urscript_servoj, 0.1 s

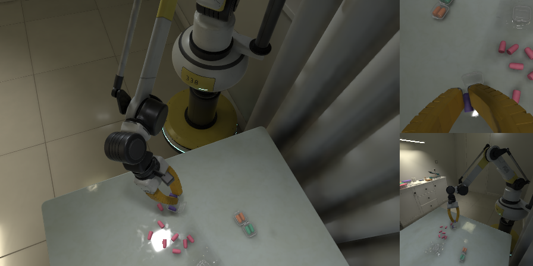R joints 0 48 136 30 90 -90, 648 128 61, 0 50 -87, 100 0 0, 7. Torso joints 42. Camera 854 215 852, -48 -11 -87, -37 92 9
servoj([0.0007, 0.8444, 2.3819, 0.5178, 1.5714, -1.5658])
rq_move(238)
set_torso([0.042])

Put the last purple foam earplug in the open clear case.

servoj([0.0073, 0.8692, 2.3640, 0.5215, 1.5899, -1.6131])
rq_move(236)
